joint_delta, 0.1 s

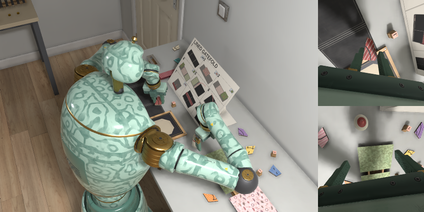R joints 88 64 -71 142 -140 118 -52, 390 -241 131, 20 0 -98, 98 -5 20, 110. L joints 86 42 -83 132 -148 111 -93, 410 127 73, 19 -7 -98, 55 -82 16, 33. Torso joints 244. Base. Camera -348 -769 1270, 45 53 -73, 77 -64 1

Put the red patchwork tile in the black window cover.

R500500500500500499500500 L513422478489503495477496 B500500500
